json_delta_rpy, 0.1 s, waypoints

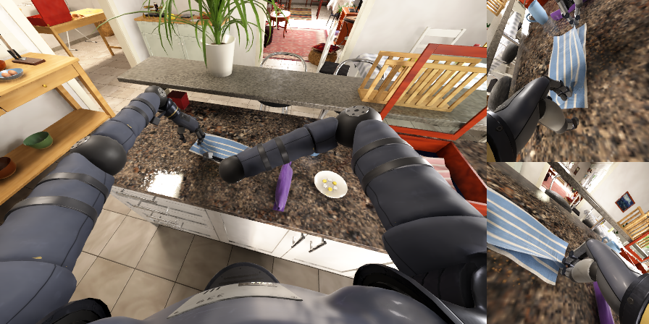R 512 -72 28, 20 -14 -97, 82 -52 24, 0, tips 18 40 125, 25 52 126, 7 47 125, -10 43 56, -22 42 51. L 673 172 32, 1 13 -99, 7 99 13, 47, tips 15 -15 124, 24 -77 125, 6 -76 125, -10 -40 66, -21 -39 60. Base. Head -6 52. Camera 125 -7 547, 62 -6 -78, -10 -100 0

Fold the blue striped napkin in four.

{"right": {"position": {"x": 0.6, "y": 1.1, "z": -0.2}, "rotation": {"roll": 0.4, "pitch": 0.0, "yaw": 0.0}, "thumb": {"thumb_x": -2.0, "thumb_y": 13.8, "thumb_z": -4.9}, "index": {"index_x": -2.6, "index_y": -7.9, "index_z": -2.9}, "middle": {"middle_x": -0.7, "middle_y": -4.8, "middle_z": -2.1}, "ring": {"ring_x": 0.7, "ring_y": -0.6, "ring_z": 0.3}, "little": {"little_x": 0.4, "little_y": 0.1, "little_z": 0.1}}, "left": {"position": {"x": 0.0, "y": -0.7, "z": 0.8}, "rotation": {"roll": 0.2, "pitch": 0.0, "yaw": -0.4}, "grip": 0.50, "thumb": {"thumb_x": 0.0, "thumb_y": 0.1, "thumb_z": 0.0}, "index": {"index_x": 0.3, "index_y": -0.9, "index_z": 0.2}, "middle": {"middle_x": 0.0, "middle_y": -2.0, "middle_z": 0.0}, "ring": {"ring_x": 0.0, "ring_y": -0.1, "ring_z": -0.7}, "little": {"little_x": 0.6, "little_y": 0.5, "little_z": -1.5}}, "head": {"pan": 0.3, "tilt": 0.0}}
